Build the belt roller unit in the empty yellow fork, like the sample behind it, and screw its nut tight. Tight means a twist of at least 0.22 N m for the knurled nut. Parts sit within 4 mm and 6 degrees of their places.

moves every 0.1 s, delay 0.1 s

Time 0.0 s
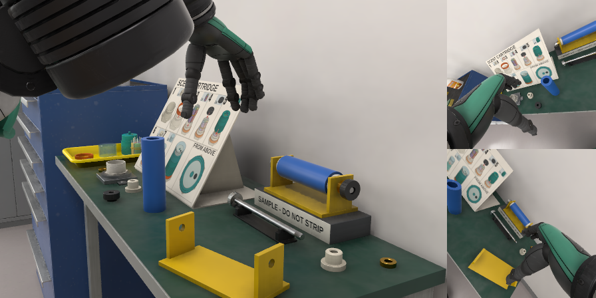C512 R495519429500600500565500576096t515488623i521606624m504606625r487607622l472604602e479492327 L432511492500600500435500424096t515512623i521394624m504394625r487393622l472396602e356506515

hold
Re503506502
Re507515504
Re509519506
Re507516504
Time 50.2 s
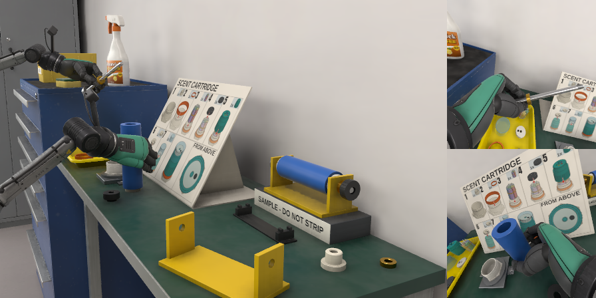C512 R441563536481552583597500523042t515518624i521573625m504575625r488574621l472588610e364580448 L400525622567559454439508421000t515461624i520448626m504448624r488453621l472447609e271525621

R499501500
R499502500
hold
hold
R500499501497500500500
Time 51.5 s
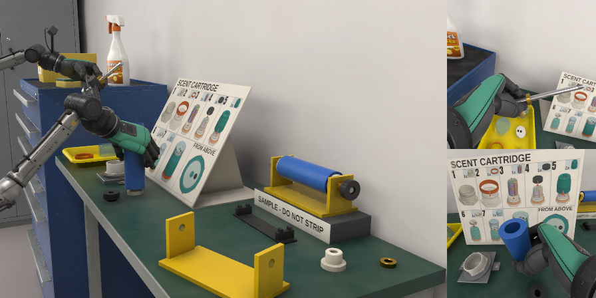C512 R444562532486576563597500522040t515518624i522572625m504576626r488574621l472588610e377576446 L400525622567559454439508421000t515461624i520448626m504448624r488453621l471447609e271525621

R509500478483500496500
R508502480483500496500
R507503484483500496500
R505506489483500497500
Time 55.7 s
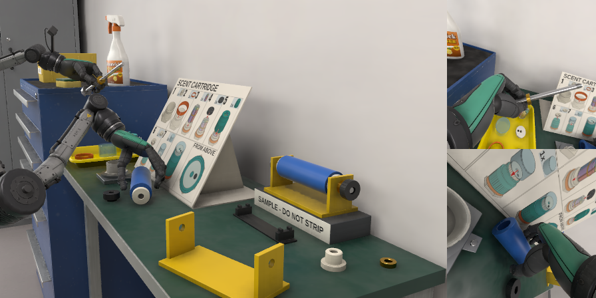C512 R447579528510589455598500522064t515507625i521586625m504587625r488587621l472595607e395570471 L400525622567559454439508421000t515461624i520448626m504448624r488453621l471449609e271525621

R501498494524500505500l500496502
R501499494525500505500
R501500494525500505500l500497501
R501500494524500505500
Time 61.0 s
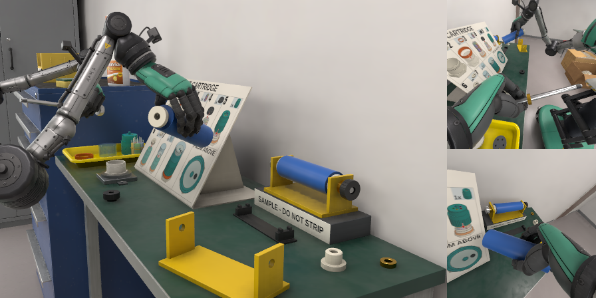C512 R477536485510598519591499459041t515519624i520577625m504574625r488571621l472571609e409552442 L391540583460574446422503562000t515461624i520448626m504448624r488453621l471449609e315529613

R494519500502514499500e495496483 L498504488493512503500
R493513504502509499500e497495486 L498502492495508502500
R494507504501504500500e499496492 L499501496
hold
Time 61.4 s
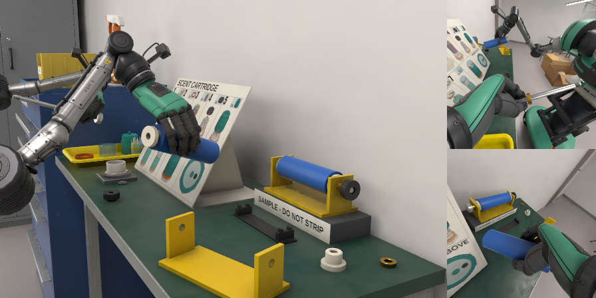C512 R476545482516597519577500437041t515519624i520577625m504574625r488571621l472571609e406551436 L389542577444564448438509578000t515460624i521448626m504448624r488453621l471450609e322530608

Rt500529492i501483497r500499500 L499499499500500500500
hold
hold
hold
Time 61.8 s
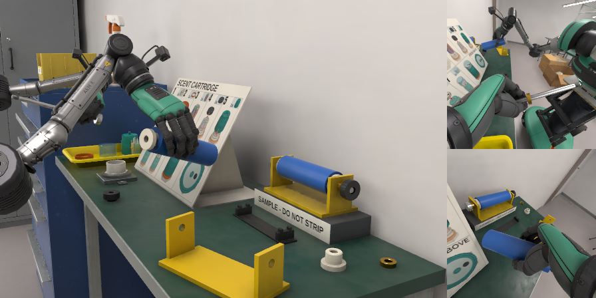C512 R476546483516597519577500436041t514519624i521577625m504574625r488571621l472571609e406550435 L389543576443564448439509578000t515460624i521448626m504448624r488453621l471451609e323530608

hold
B500499500
B499495500
B498488501
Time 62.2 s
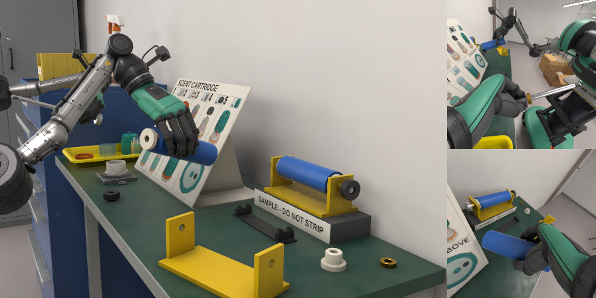C512 R476546483516597519577500436041t514519624i522577625m504574625r488572621l472571609e406550435 L389543576443564448438509578000t515460624i521448626m504448624r488453621l471451609e323530607

B497481501
L501498498 B496475502
B495469502
B494462503
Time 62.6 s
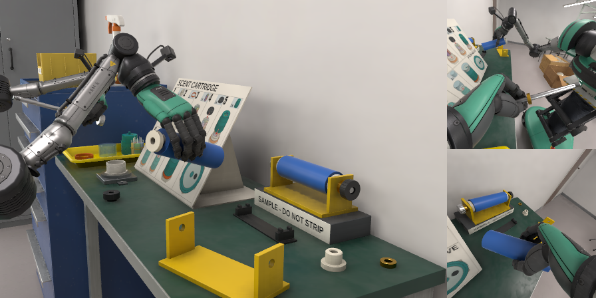C512 R480546476516597519577500436041t514519624i522577625m504574625r488572621l472571609e410550429 L393543570444564448438509578000t515460624i521448626m504448624r488453621l471451609e326530602

Rt502529492 B493457503
B492452503
B491448503
B490444504
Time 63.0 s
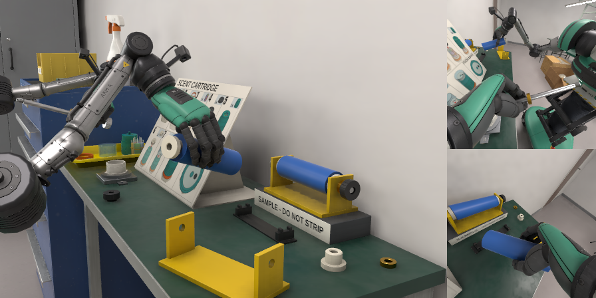C512 R489546462516597519577500437041t514519624i522577625m504574625r488572621l472571609e419550415 L402543555444564447437509578000t515460624i521448626m504448624r488453621l471451609e334530587

Ll502501500 B490441504
B490438504
B490437504
Rt503529492i499483496 B489436504
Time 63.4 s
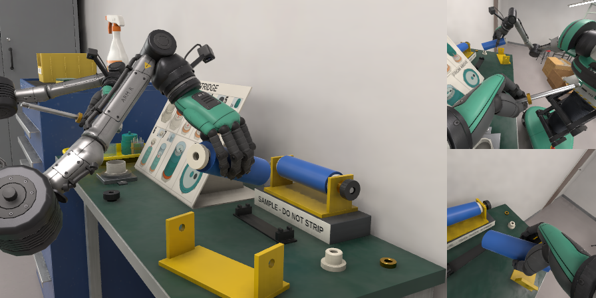C512 R502546443515597519578500438041t514519624i522577625m504574625r488572621l472571609e433550396 L414542535445564447437509577000t515460624i521448626m504448624r488453621l472451609e345530567

Lt502491497l499500499 B489436504
B490437504
B490438504
B490440504
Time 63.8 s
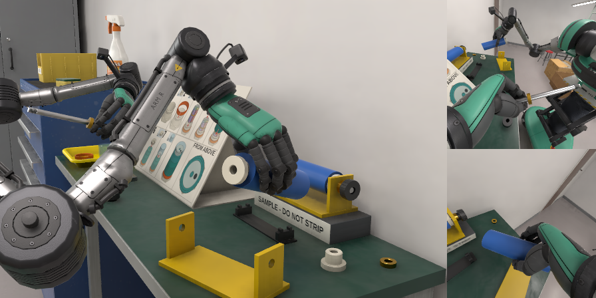C512 R515546425515597520579500438041t515519624i521577625m504574625r488571621l472571609e447550375 L425542516445564446436509576000t515460624i521448626m504448624r488453621l472451609e358530545

B491444504
B492448503
B492452503
B492457503
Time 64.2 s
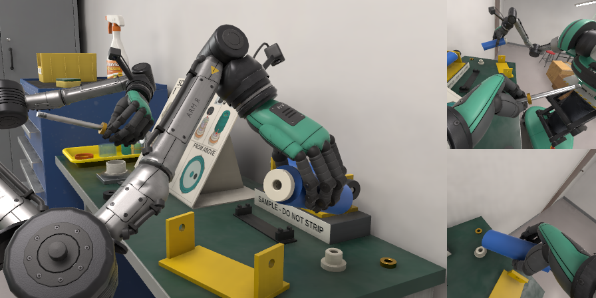C512 R529546405515597520579500439041t515519624i521577625m504574625r488571621l472571609e460550356 L438542495446564446435509575000t515460624i521448626m504448624r488453621l471451608e369530525

B494462502
B495468502
B496474502
B496482501
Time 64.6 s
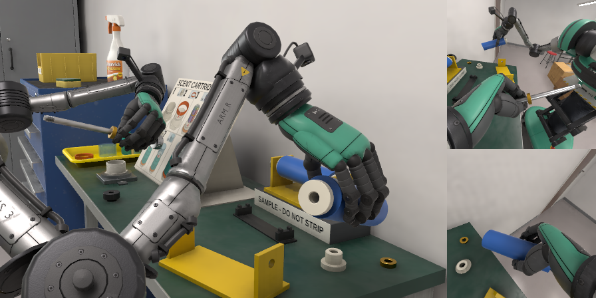C512 R536546395515597520580500440041t515519624i521577625m504574625r488571621l472571609e470550343 L445542484446564445435509575000t515460624i521448626m504448624r488453621l471451608e377530512

B498488501
hold
hold
hold
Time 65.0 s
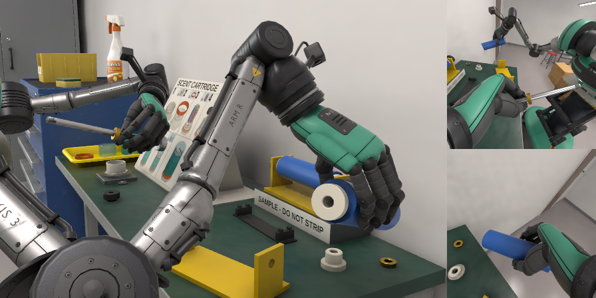C512 R539546391515597520580500440041t515519624i521577625m504574625r488571621l472571609e473550339 L448542479446564445434509575000t515460624i521448626m504448624r488453621l471451608e380530507

hold
hold
hold
hold
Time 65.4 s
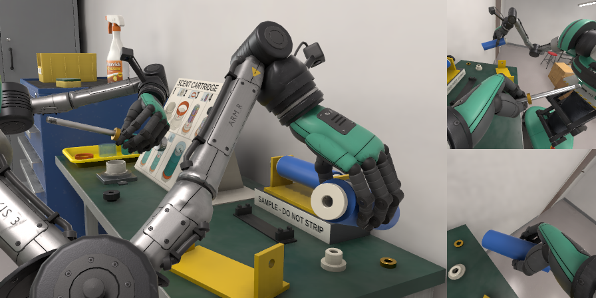C512 R539546391515597520580500440041t515519624i521577625m504574625r488571621l472571609e473550339 L448542480446564445434509575000t515460624i521448626m504448624r488453621l471451608e380530507

Rt503528492i499483497m501488496
hold
hold
hold
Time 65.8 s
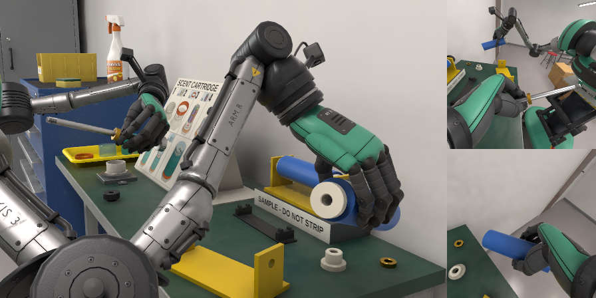C512 R539546391515597520580500440041t515519624i520577625m504574625r488571621l472571609e473550339 L448543480446564445434509575000t515460624i521448626m504448624r488453621l471451608e380530507

R499498502498498499500 L499499500501498500500
R499498506495495498500 L499500500502495500500
R499498511491492496500 L500501500504490501500
R499498515488489494500 L500502500506486502500
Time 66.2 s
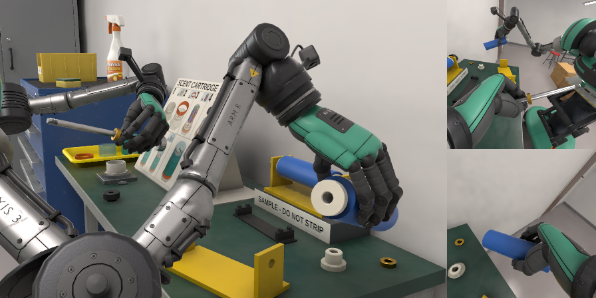C512 R539546392516597516583496444041t516519624i520577625m504574625r488571621l472571609e473549339 L448543480449565444431508572000t515460624i521448626m504448624r488453621l471451608e378530508

R499499520485485493500 L500502500507481502500
R499499523482482493500 L499503499507479502500
R499499524480481494500 L499504499506477503500
R499499524480481495500 L500504499505477503500
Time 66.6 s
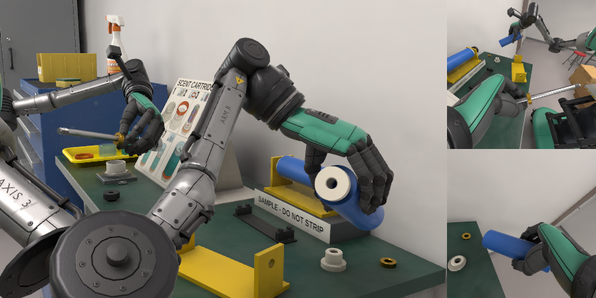C512 R540546399522598500590480462041t516519624i520577625m504574625r488571621l472571609e476545339 L448544479460568439416500555000t515460624i521448626m504448624r488453621l471451608e368533512

R499500524480482496500 L500504500504477504500t503491497m500501500l499500500
R499500524479482496500 L500504499503477504500e470497508
R499500524479483498500t501528493m501489497r500498500 L499504499502476505500
R499500524478483499500t500528493r500497499 L499503499501476505500
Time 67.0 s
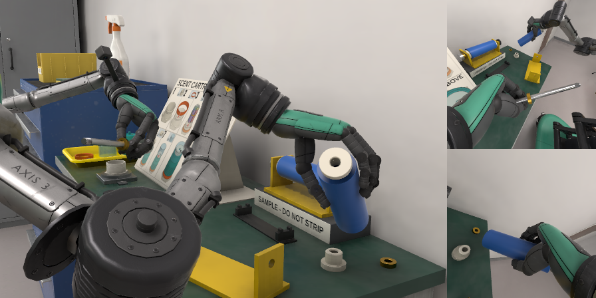C512 R540547408531593478594467494041t516519624i520577625m504574625r488571621l472571609e480542343 L449547479477571433404492525000t515460624i521447626m504449624r488453621l471451609e356533515

R499500525478483500500 L499504499500477505500
R500501524478484501500 L500505499499477505500
R500501524478485502500 L500505499498477506500
R499501524477485503500 L500504499496477506500
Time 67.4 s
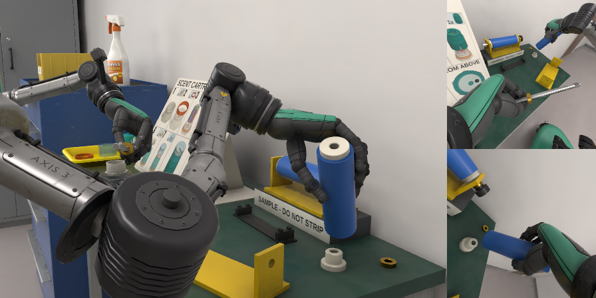C512 R540547418539581456591472530041t515519624i520577625m505573625r488569621l472571609e483540351 L450549478497569428402484488000t515459624i521447626m504449624r488453621l471451609e346532517

R499500524476486503500 L499504499495478506500
R499501523477487504500 L499505499494478506500
R499501521479488505500 L500505499493478507500
R499501518482490504500 L500505498492479507500t501492497i500508497l501501500
